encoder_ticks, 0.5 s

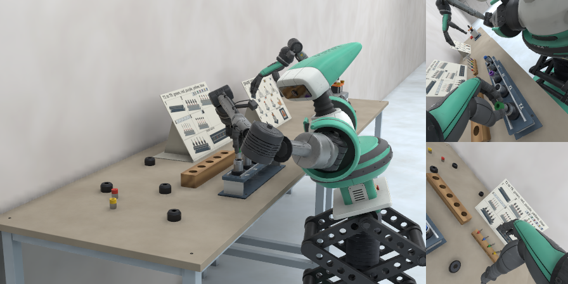R joints 146 101 -70 117 -77 106 -166, 359 -421 1062, 0 0 -100, 99 10 0, 96, tips 15 -12 123, 21 106 124, 4 106 125, -13 107 122, -28 104 102. L joints 132 56 -89 117 135 -73 -40, 399 73 957, -2 -1 -100, 23 97 -1, 12, tips 16 -31 125, 24 -57 125, 6 -59 126, -10 -43 56, -22 -41 51. Torso joints 104. Base. Camera 87 2038 1473, 19 -95 -24, -98 -20 0
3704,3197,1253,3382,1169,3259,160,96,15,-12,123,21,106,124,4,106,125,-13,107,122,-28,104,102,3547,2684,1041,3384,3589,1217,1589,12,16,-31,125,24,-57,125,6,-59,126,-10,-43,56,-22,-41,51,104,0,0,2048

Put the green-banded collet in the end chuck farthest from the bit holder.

3705,3196,1253,3382,1169,3260,160,96,15,-12,123,21,106,124,4,106,125,-13,107,122,-28,104,102,3539,2712,1048,3423,3563,1255,1576,1,16,-48,119,22,-49,123,5,-50,122,-10,-42,56,-21,-41,51,104,0,0,2048
